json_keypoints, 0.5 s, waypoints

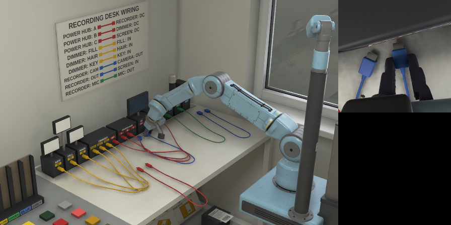R 805 38 16, 45 -3 -89, -8 -100 0, 19. Base. Camera -686 1741 1155, 57 -71 -41, -78 -62 1
{"arm": {"points": [750.8, 41.7, 122.7, 806.5, 56.8, 15.8, 803.5, 18.4, 15.8]}, "base": [0.0, 0.0, 0.000]}

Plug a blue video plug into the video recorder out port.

{"arm": {"points": [740.4, 33.3, 170.0, 795.4, 39.1, 63.0, 793.8, 19.2, 63.0]}, "base": [0.0, -0.1, 0.000]}
